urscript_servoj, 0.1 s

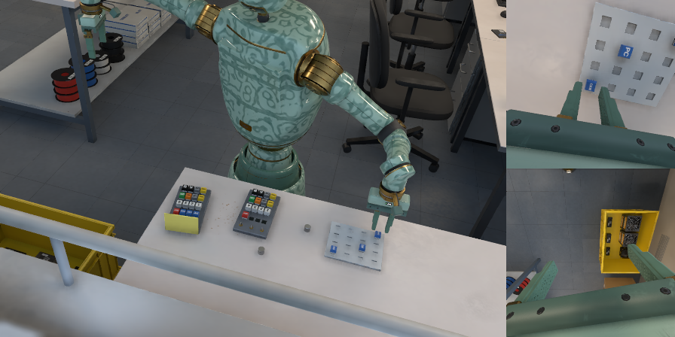R joints 144 75 -111 102 -126 135 -154, 442 -438 1054, 0 0 -100, 76 65 0, 110. L joints -31 35 63 116 102 -129 -132, 198 597 796, 6 7 -100, 45 -89 -3, 27. Torso joints 236. Base. Camera 1208 927 1817, -59 -49 -65, -68 73 7
servoj([2.5080, 1.3134, -1.9410, 1.7794, -2.2048, 2.3528, -2.6815]) # right
rq_move(0) # right
servoj([-0.5458, 0.6171, 1.0913, 2.0175, 1.7805, -2.2465, -2.3118]) # left
rq_move(192) # left
set_torso([0.236])
set_base([0.000, 0.000, 0.0000])

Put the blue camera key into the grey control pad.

servoj([-0.5386, 0.6095, 1.0844, 2.0163, 1.7642, -2.2422, -2.3192]) # left
set_base([0.000, 0.000, 0.0001])
